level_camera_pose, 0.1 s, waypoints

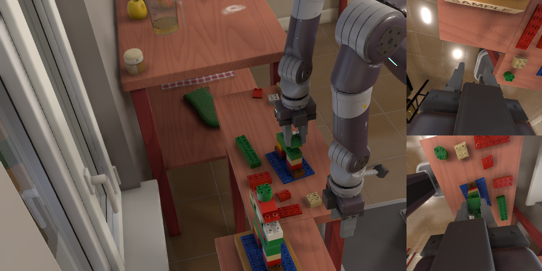R 140 866 948, 0 100 0, -99 0 -17, 30. L 213 917 701, 0 100 0, -18 0 98, 45. Base. Camera 1759, -8 65 75, 99 12 0
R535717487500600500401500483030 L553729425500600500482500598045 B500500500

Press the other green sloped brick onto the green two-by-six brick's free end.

R535720487500600500405500469001 L553729425500600500483500599045
